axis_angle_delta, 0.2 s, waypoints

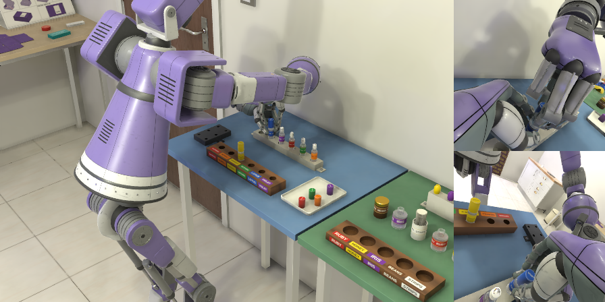R 503 17 911, -1 1 -100, -65 76 1, 22, tips 15 28 125, 24 65 125, 7 65 125, -10 40 66. L 505 21 869, -33 -78 -53, -92 39 0, 14, tips 16 -30 124, 24 -59 125, 6 -59 125, -10 -43 56. Base. Camera -742 -1316 1868, 53 68 -51, 78 -63 -3

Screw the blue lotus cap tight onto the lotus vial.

right position: 0.1 -0.1 0.0; rotation: -0.30 -0.21 0.93 2.4; gripper: 2.2; thumb: 0.0 0.0 0.0; index: 0.0 -0.1 0.0; middle: 0.0 0.0 0.0; ring: 0.0 0.0 0.0
left position: -0.1 0.0 0.0; gripper: 0.0; thumb: 0.2 -1.1 -0.3; index: -0.1 0.6 -0.2; middle: 0.0 0.5 -0.2; ring: 0.0 0.0 0.0
base: 0.0 0.0 0.0
